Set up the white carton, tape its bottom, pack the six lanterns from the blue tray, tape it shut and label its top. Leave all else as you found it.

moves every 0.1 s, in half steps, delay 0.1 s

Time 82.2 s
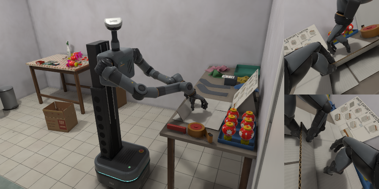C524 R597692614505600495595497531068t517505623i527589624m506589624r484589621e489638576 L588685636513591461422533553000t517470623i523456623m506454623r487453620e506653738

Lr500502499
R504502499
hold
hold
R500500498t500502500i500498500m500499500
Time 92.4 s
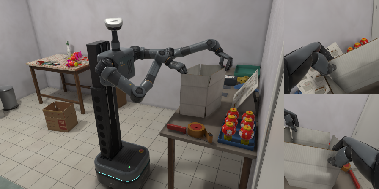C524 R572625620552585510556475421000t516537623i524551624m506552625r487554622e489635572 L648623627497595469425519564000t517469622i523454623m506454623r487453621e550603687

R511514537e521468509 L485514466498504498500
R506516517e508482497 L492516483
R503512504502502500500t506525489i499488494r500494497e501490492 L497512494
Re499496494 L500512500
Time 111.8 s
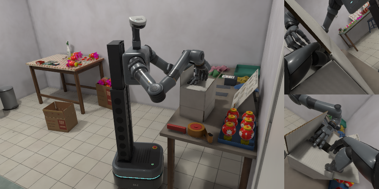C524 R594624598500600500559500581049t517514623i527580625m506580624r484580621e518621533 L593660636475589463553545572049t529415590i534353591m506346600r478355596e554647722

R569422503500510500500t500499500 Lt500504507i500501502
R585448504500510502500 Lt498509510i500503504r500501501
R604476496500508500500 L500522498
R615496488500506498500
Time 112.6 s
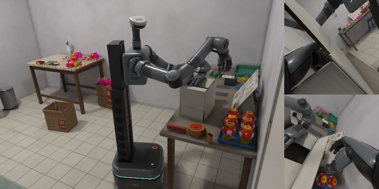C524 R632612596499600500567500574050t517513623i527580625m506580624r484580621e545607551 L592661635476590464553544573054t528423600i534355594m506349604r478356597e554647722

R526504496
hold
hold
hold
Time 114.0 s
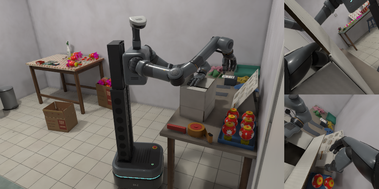C524 R636614595500600500567500574050t517513623i527580625m506580624r484580621e546607553 L592661635476590464553543573054t528423601i534355594m506349604r478356597e554647722

R486562518500494500500
R474560528500494502500
R453540537
R435512543
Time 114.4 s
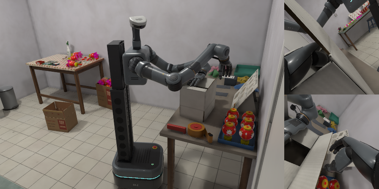C524 R629625601500600500565500576050t517513623i527580625m506580624r484580621e542615550 L592661635476590464553543573054t528423601i534355594m506349604r478356597e554647723

R428500546500500500500
R426504546e468516474
R428516532e464518473
R427528516e453522468
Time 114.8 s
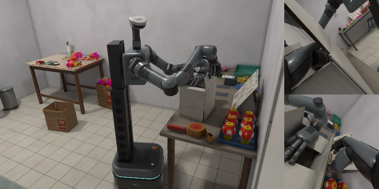C524 R613626610501600500565500576051t517514623i527582625m506580624r484580621e534619544 L592661635476590464553544573054t528423601i534355594m506349604r478356597e554648723

R430540491i500497500
R435550470
R445560455i500495499
R457562449i500495499
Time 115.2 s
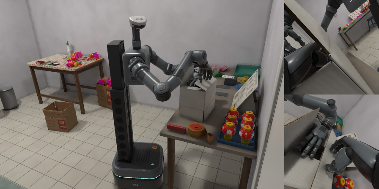C524 R598634605501600500565499576050t516515623i527582625m506580624r484580621e520625536 L592661635476590463553544573054t528423601i534355594m506349604r478356597e554647723

R472556455i500495499
R481562464t501490502i500495500
R490564471t500483503i499490501 Lt498498498i500502502m500496495
Rt500476504i499485501 Lt498497496m500494492
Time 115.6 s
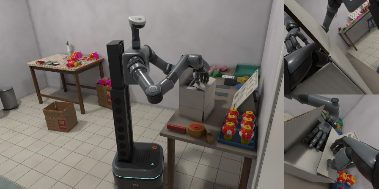C524 R594636601504600502565495576036t518533620i528591624m506580624r484580621e512625532 L591661636476590464553543573054t527423600i533356595m506349603r478356597e553647723

R511508492500500502500t499470504i498481500 L511506492500500502500t498496494m500494492 B500500500
Rt499465504i498479500 Lt499497494m500499498
Rt500470500i499490499 L507502495t501498496m500502503
R499510496t500481499i500504500 Lt503499497i500501501m500503504
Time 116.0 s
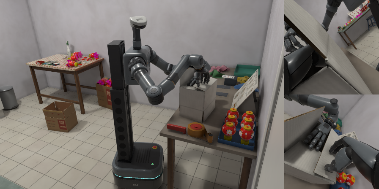C524 R596635600504600503565495576051t516509624i526572624m506580624r484580621e513625532 L593662635477591465553542574050t525418593i533357596m506345598r478356597e554647723

Ri501508501 Lt504499497m500502503
Rt502494500 Lt504499495
Rt502501500 Lt504499495
Rt501511501i500502500 L502504502t502499496
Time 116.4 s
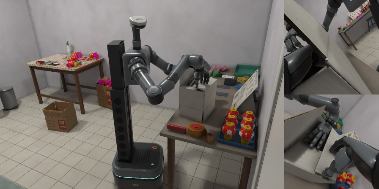C524 R595636600504600503565496576066t517496623i526578625m506580624r484580621e512625532 L592661635476590465553543573047t530416588i533358597m506347601r478356597e554647723

R504506499t500516500i500502500 Lt500499498
R504506501t500517500 Lt498499498i500499500m500501501
Rt500518500 Lt498499497m500502503
Rt500516499 Lt498498495m500503504
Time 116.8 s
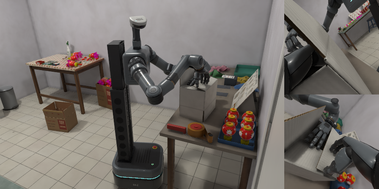C524 R595636600504600503565496576059t516506623i527583625m506580624r484580621e512625532 L592661635476590464553543573047t530415584i533356596m506346600r478356597e554647723

Rt501516499i500497500 Li500500499m500504505r500499500
R504506497t501515499 L500506498i500498498
Rt501516499i500495499 L500506498t500500499i500497496m500502502
L498506500
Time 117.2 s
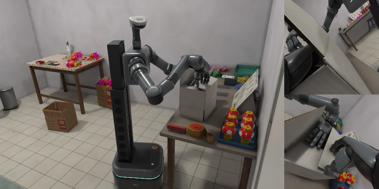C524 R595636600504600502565496576055t516510623i527582625m506580624r484580621e512625532 L592661635475590464553544573045t528413580i533356596m506347601r478355597e554648723

Rt501516499i500495500 L492506503497496505500
R506506501 L487508508491494509500
R504510501t502515498 L489514506493496509500t502501501m500500499r500499499
R506514501 L494522503m500499499
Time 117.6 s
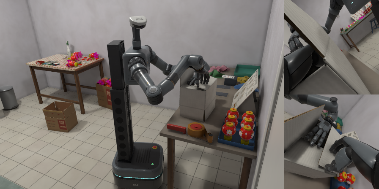C524 R594636600503600502565496576049t517515624i527579625m506580624r484580621e512625532 L591660636475588460550547573045t529413580i534355594m506348602r478355596e551649724

R508518503 L498524500m500499498r500499499
R508522503t501511499 L498524498t502501500r500499498
R509526505 Lm500501501
R509530505 Lt500500501m500503505r500498498
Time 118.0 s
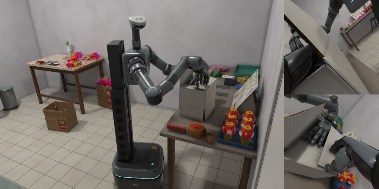C524 R594639600503600502565496576049t517514623i526578625m506580624r484580621e511626532 L591661636476589461550545574047t532414580i534355594m506346599r478355596e551649725

R509524505 Lt498500501r500497495
R508522503i500501500 Lm500504506
hold
R510522503i500502501
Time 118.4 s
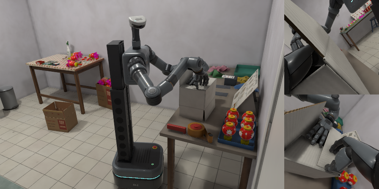C524 R594640601504600502565496576049t517513624i526577624m506580624r484580621e511627533 L590661637476589461550546574046t530414580i534355594m506347602r478352592e551649725

Rm500501501
Ri500503501
Ri500504501 L499518496t507497504i500501501m500502502r500504506
Ri500505500 L504500497499500508500t513490504
Rt502514499 L508472501503498504500t514485499m500501501
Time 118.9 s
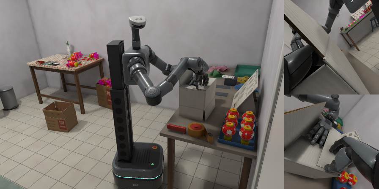C524 R594640601504600502565495576049t516513624i526577625m506579625r484580621e511627533 L590661637476589461550546574043t534412583i533356596m506347602r478354594e551649725

Ri501506500 L515430506506496499500t512485493m500500499
L516398512509494495500t513490488i500499498
Ri500505500 L508386511507492495500t509496492
L497388508504492497500i500499498m500499499
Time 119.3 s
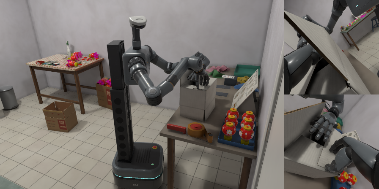C524 R595640600505600502565495576050t516514624i527580625m506581625r484580621e511627533 L592644638479592466548540578026t552396576i533359598m506348602r478356597e557642726

L480402513502490500500
L462424519500490502500t502500499
L436458533500488502500t502500500
Rt503512499i500500501 L415490544500488500500
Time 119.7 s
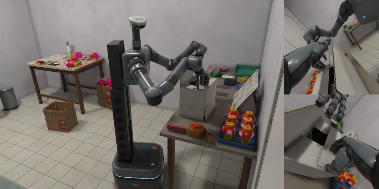C524 R595640600505600502565496576051t516514624i527582625m506581624r484580621e511627533 L585625641482592466542539582026t557396574i533360600m506347601r478356597e556639732

Rm500499501 L404508549500488500500
R505524503 L406518547500488502500t501501500
Ri500499500 L427540530502488502500
Ri500498500m500498500 L461558509502488502500t499500500
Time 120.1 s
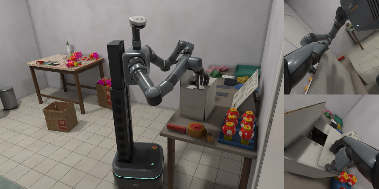C524 R595640601505600502565495576051t516515624i527582625m506581625r484580621e511627533 L565627651487593464534538586027t558397574i533360600m506347601r478356597e540646746

Rt503511499 L502558486500484502500t499500500
Ri500497499 L534546467500478502500
L549534463500472500500
Rt504511499i500496499m500498500 L550526467500468500500t501500500r500500499
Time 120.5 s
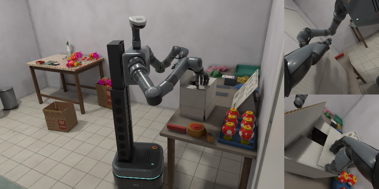C524 R595640601505600502565495576050t516514624i527581625m506581625r484580621e511627533 L566637647491593464521537590027t557397574i533360600m506347601r478356597e535650747

Rt504510499 L541526478500464500500
Ri500498500 L535530487500462500500r500501501
Rm500497500 L534532495500460502500
Rt506509499 L538532501500460502500r500501502
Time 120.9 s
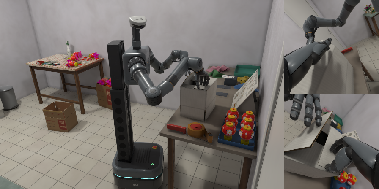C524 R595640600505600502565495576049t515515623i527580624m506581624r484580621e511627533 L573642642501592462499538592027t558397574i533360600m506347601r478353593e531652747

Ri500499501 L553532505500462502500r500503504
Rt507508500 L567536503500466502500
Rm500497501 L573540500500468502500r501505506
L568542497500472502500r501505507
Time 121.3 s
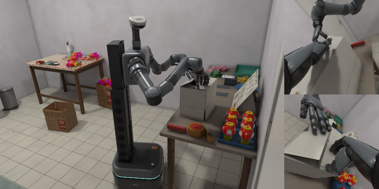C524 R595640600505600502565495576048t515515623i526579625m506579624r484580621e511627533 L584648642511592462477540589028t558397574i533360600m506346599r478353594e528654746

Rm500501500 L553548491500478502500
Rt507507500 L537550487500482502500m500502503r500501500
Rt508507500i500501500m500502500 L525542489500486502500i500499499m500501501r500498497
L517532492502490502500r500498497
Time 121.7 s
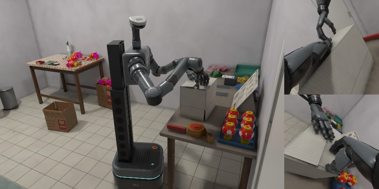C524 R595640601505600503565495576048t515515623i526579625m506579625r484580621e511627533 L593656640516591461464542583028t558397574i533357597m506347601r478357599e526658742

L512524496i500500499r500499498
Rt508506500m500501500 L508520499505498503500t499500500i500501500m500501501r500499499
Li500500498
Rt509506500 Lt499499500i500502501m500501502
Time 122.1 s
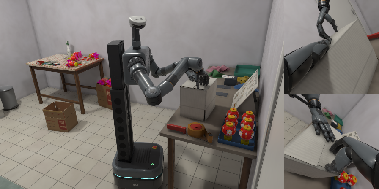C524 R595640600505600502565495576048t516515623i527579625m506579624r484580621e511627533 L594657639519590461462544582029t558397574i533356595m506346600r478355596e525659742

R504522501t509504500i500503500m500503500r500502500 Li500502501r500500498
R499510496t509503500m500504500 Li500501502m500502503r500501500
R494496489t509502500i500504500 Lt498500501i500501503m500503503r500501500
R482478472502500502500t506500500m500501500 Lr500501500
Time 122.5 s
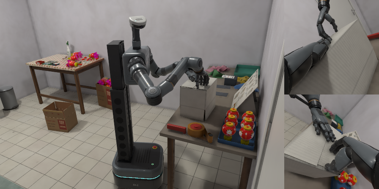C524 R594640600504600502564496576049t519516623i527581625m506582624r484582621e511627532 L594657639518590460462543582029t559397573i533357594m506345600r478355596e525659742

R471464453502496502500t500497500i500500501 L504516501m500503503r500501499
R455478437501492504500t494495500i500499500m500499500 Li500502503r500501499
R445498425501488506500t493495500 Lr500500498
R441516419503484508500 Li500501501m500503504r500500497
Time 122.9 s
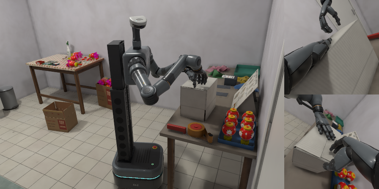C524 R586635589502600503561496579052t521514624i527582625m506583624r484582621e498624528 L594657639518590461462543582029t558397574i533356595m506346600r478355596e525659741

R438528414501482510500 Lt498499501i500502502r500499496
R437532412501482510500 Lm500504504r500498495
R438534416501482510500t499500500 Lm500503504r500500499
R441544423501484510500 Li500503503m500504504r500502503
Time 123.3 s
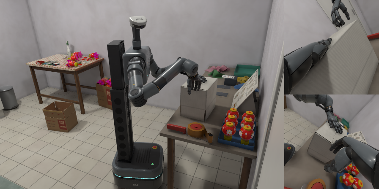C524 R571640572496600505551498586054t518512623i527582625m506582624r484582621e483627528 L594657639518590461462543582029t558397574i533356595m506346600r478353592e525659741

R445556435501488508500 Lm500505505r500502504
R451574452501492506500 Li499504504m500503503r500502504
R457590469 Lm500505505r500501502
R463602481 Lt499499500m500505506r500501502
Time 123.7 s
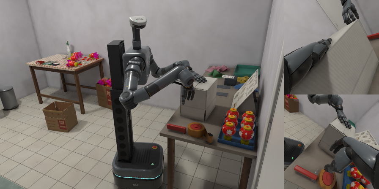C524 R560653560492600505544499590054t517512623i527582625m506582624r484582621e470632531 L594657639518590461462543582029t558397574i533357595m506346600r478355595e525659741

R466606486 Li499504505
R468600488 Lm500505506r500502503
R470590490 Lt498499500
R479568493 Lt499500500
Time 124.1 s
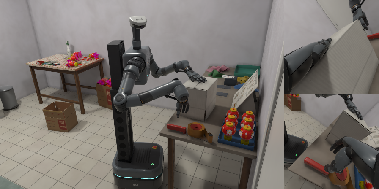C524 R552675556491599505544499590054t517512623i527582625m506582624r484582621e460638537 L594657639518590460462544581028t558397574i533357596m506346601r478355596e525659741

R485544494 Lm500506506r500501502
R494522497 Lt499500500r500501501
R500508500 Lt497499500i499505505r500501501
Lt499499500r500502502
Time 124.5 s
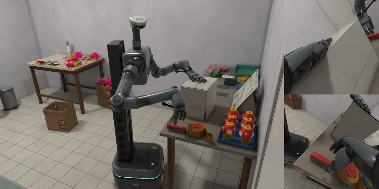C524 R549683555491599505544500590054t517512623i527582625m506582624r484582621e458639538 L594657639518590460462544581028t558397574i533357596m506347601r478355597e525659741

Lt499500500r500501501
Lt501500500m500505506r500502502
Li499505505r500501500
R500498500 Lt502501500
Lr500500499
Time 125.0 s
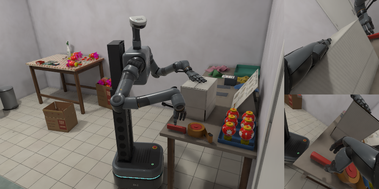C524 R549683556491600505544500590054t517512623i527582625m506582624r484582621e458639538 L595657639519590460462544581027t557396574i533358596m506347602r478356598e525659741

R500500500 Li499504505r500500499
Lr500500499
Lt500500501r500501499
Lt502500500m500505505r500500498
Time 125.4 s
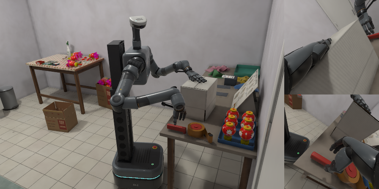C524 R549683555491600505544500590054t517512623i527582625m506582624r484582621e458638538 L594657639519590460462544581027t557397574i533358597m506347602r478356598e525659741

R502510500t500501500m500499500r500496500 Lt501500500r500499497
R502526500t500507500i500496500m500498500 Lr500498495
R502548498t500502500i500498500r500498500 Lt501501500r500498495
R502570498t500504500i500497500r500499500 Lt502501500r500497494
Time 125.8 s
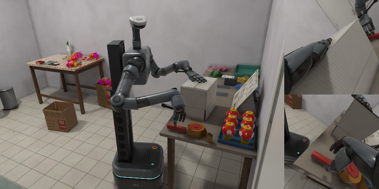C524 R549688555491599505544500590048t517515623i527580625m506581624r485579621e458640539 L594657639519590460462544581028t558397574i533357596m506347601r478355595e525659741

R502574498t501512499i499493500m500496500 Lt501501500r500500501
R502558498t500501500i500499500m500499500 Lt501500500r500501502
R502538498t500497500m500498500 Lr500502504
R502520500 Lr500502503
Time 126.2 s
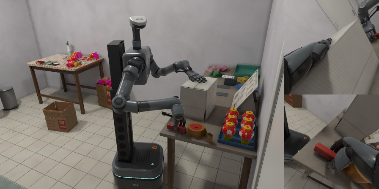C524 R549701555491599505544500590043t517519623i526577625m506579624r485579621e459643541 L594657639518590460462544581028t559397574i533357596m506347601r478354595e525659741

R500510502i500501500
R500510500
hold
Rm500501502
hold
R500508498m500502502 Lm500506506r500502502
R500504498
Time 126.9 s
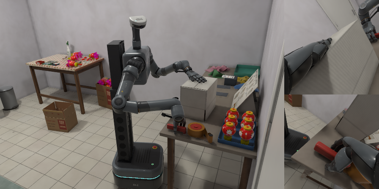C524 R549701555492600505544499590046t517516623i526578625m506577624r485579621e459643541 L594657639518590460462544581028t559397574i533357596m506347601r478355596e525659741

Lt500501501
R500504498m500502502
Rm500503502 Lt499500500m500506507
hold
hold
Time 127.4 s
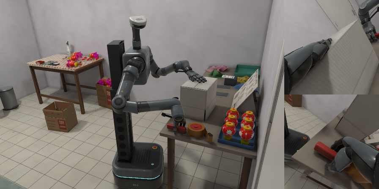C524 R549701555492600505544499590046t517516623i526578625m506578625r485579621e459643541 L594657639518590460462544581028t558397574i533357597m506347601r478356597e525659741

Rt500505500i500495500m500495500r500495500 Lt499500500
Lr500502502
Ri500495500m500494500r500495500 Lt499500500m500506506
Rt500504500i500495500m500494500r500495500 Lt501500500
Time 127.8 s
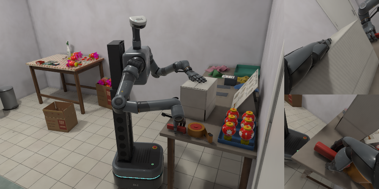C524 R549701555492600505544499590038t517520623i526573625m506575625r485574621e459643541 L594657639518590460462544581028t556397574i533357597m506347602r478356597e525659741

Ri500495500m500495500r500495500
Rt500503500i500495500m500495500r500495500 Lr500502503
Rt500504500i500495500m500495500r500495500 Lt500500501i499504504
Ri500495500m500495500r500495500
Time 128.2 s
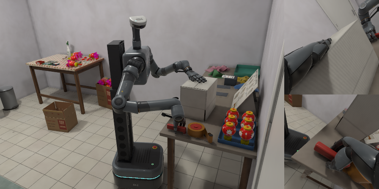C524 R549701555492600505544499590029t517523623i525567625m506570624r486568621e459643541 L594657639519590460462544581028t558397574i533357597m506347601r478356597e525659741

Rt500504500i500495500m500495500r500495500 Lt501500500r500502502
Rt500504500i500495500m500496500r500495500 Lr500501501
Rt500504500i500500499m500496500r500495500 Lt502501500
Rt500504500i500501500m500496501r500495500 Lt502501500r500502502
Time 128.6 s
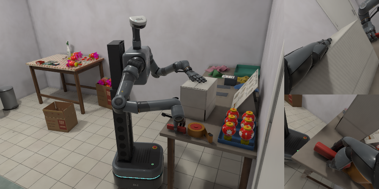C524 R549701555492600505544499590021t517527624i525563625m506565624r486562621e459643541 L594657639519590460462544581028t558397574i533357596m506347601r478355597e525659741

Rt500499500m500496501r500501500
Rm500496501r500501499 Lt501500500
Rm500495500
Rt500503500i500499500m500499500r500499500
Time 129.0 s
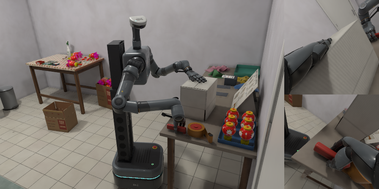C524 R549701555492600505544499590021t517526624i525564625m506562625r486563621e459643541 L594657639518590460462544581028t558397574i533357596m506347601r478356597e525659741

Rt501513497i499494498m500498499r500499500 Lt502501500
Rt502523493i499488496m500496498r500498499 Li499504505
Rt503528490i499486495m500492497r500496499 Lt501500500
Rt503526491
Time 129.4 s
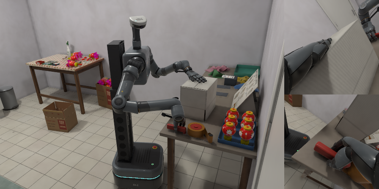C524 R549701555492600505544499590010t517534622i525561624m506560623r486562621e459643541 L594657639519590460462544581028t559397574i533357596m506347601r478356597e525659741

Rt502521492i499487495m500492497r500497499 Lm500505506
Rt500508497i499489496m500497499r500497499 Lt502501500
Lt501501500
Rr500499500 Lt500501500
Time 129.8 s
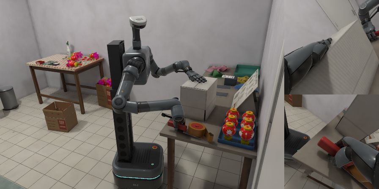C524 R549701555491600505544500590000t517544619i524555622m506553621r486557619e459643541 L594657639519590460462544581028t559397574i533357597m506347602r478356597e525659741

Rt501510496i499489496m500498500 Lt499500500i499504504m500505505
Rt498487501i500501500m500501500 Lt502500500m500504505r500502503
Rt497486501i500500499m500501500 Lt503501500
Rt497485502i500501500m500501500 Lt501500500m500504505
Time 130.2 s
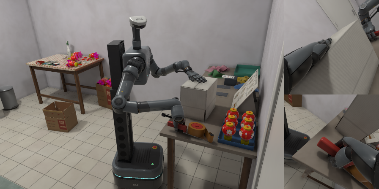C524 R549701555491600505544500590003t516535620i524555622m506554621r486557620e459643541 L594657639519590460462544581028t559397574i533357596m506346601r478355597e525659741

Rt496481501 Lt499499500m500505505r500501501
Rt496480501i500499500 Lm500505505r500501502
Rt498487501 Lr500501501
Rt502507499i500499500 Lt500500501m500504504
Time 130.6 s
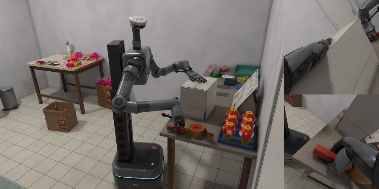C524 R549701555491600505544500590024t512514622i524555622m506554622r486557620e459643541 L594657639519590460462544581028t559397573i533357596m506347601r478355597e525659741

Rt504519498 Lt499500501m500505505r500502502
Rt503516498 Lt500500501i499504505r500503503
Rt504519497m500498499 Lm500505505r500502501
Rt504521495 Lt501500500
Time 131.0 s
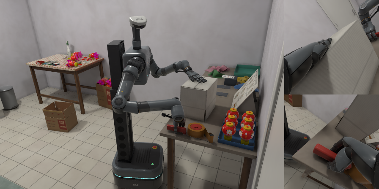C524 R549701555491600505544500590017t514524622i524557623m506557623r486558620e459643541 L595657639519590460462544581028t559397574i533357597m506348602r478356598e525659741

Rt504521494 Lt499500500r500501500
Rt503519494 Li499503504m500505505r500501500
Rt501507498i499489496m500490494r501490495 Lt499500500r500501500
Rt499497502 Li499504505r500501499
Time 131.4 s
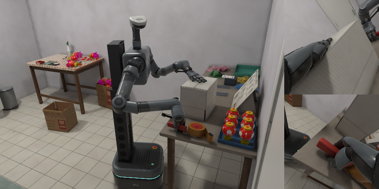C524 R549701555491600505544500590000t517540618i525558623m506552620r487556619e459643541 L595657639519590460462544581028t559398574i533357597m506348602r478356598e525659741

Rt497490503m500490494r501490495 Lt497499500i499507507r500500498
Rt496484503m500491493r501491494 Lt498499500r500500497
Rt496481502i500496498m500491493r501491494 Lt498499500i499506506m500505506r500499496
Rt498491501i500496498m500492493r501491494 Lt498499500i499503503r500498495
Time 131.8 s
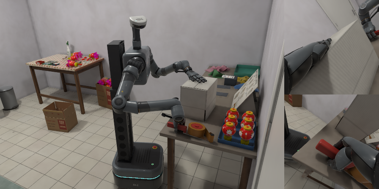C524 R549701555491599505544500590002t514525622i524547619m506539612r488543611e459643541 L595657639519590460462544581027t557396574i533358597m506347601r478356596e525659741

Rm500492492r501492493 Lt499500500i500503502m500505506r500500497
Rt501505500m500493492r501492493 Lt501500500r500501502
Rt502512499m500493491r501492493 Lr500502504
Rt503515499m500494492r500493492 Li499504504m500506506r500501503
